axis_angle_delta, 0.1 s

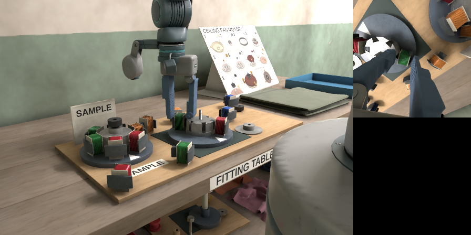R 574 -109 65, 0 0 -100, 85 53 0, 39. Camera -17 343 292, 75 -59 -31, -62 -78 -1

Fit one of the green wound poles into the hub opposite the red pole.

position: 0.0 0.0 0.0; rotation: -0.46 0.88 0.14 0.3; gripper: 4.5
